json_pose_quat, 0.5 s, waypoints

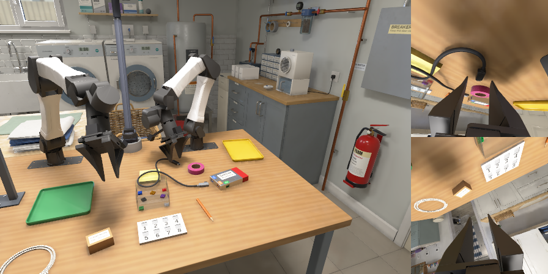R 484 -29 160, 71 6 -70, 10 98 19, 34. L 187 178 28, 44 26 -86, -55 83 -3, 47. Camera 1089 74 523, -88 23 -41, 25 97 1
{"right": {"position": [0.484, -0.029, 0.160], "rotation": [0.383, 0.086, 0.917, 0.070], "gripper": 0.034}, "left": {"position": [0.187, 0.178, 0.028], "rotation": [0.259, -0.281, 0.922, 0.063], "gripper": 0.047}}

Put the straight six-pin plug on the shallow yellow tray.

{"left": {"position": [0.188, 0.179, 0.015], "rotation": [0.259, -0.283, 0.921, 0.062]}}
